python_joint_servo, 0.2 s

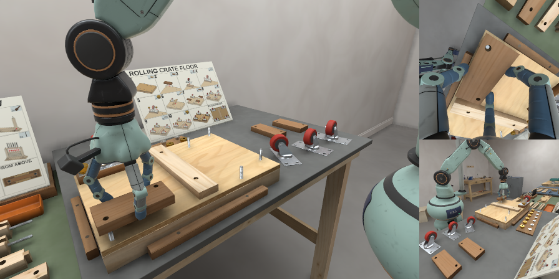R joints -54 38 94 -11 42 62, 309 442 99, 4 1 -100, 100 0 4, 68, tips 0 -48 147, 33 21 146, -33 21 146. Torso joints 277. Base. Camera -70 522 352, 76 -53 -39, -59 -81 -5
arm.servo_j([-0.942, 0.656, 1.646, -0.195, 0.735, 1.080])
arm.gripper.move(0.068)
arm.move_thumb(0.000, -0.048, 0.147)
arm.move_index(0.033, 0.021, 0.146)
arm.move_middle(-0.033, 0.021, 0.146)
torso.move(0.277)
base.move(0.000, 0.000, 0.000)

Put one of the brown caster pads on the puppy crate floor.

arm.servo_j([-0.939, 0.683, 1.648, -0.200, 0.706, 1.085])
arm.gripper.move(0.053)
arm.move_thumb(0.000, -0.037, 0.145)
arm.move_index(0.032, 0.014, 0.145)
arm.move_middle(-0.032, 0.013, 0.145)
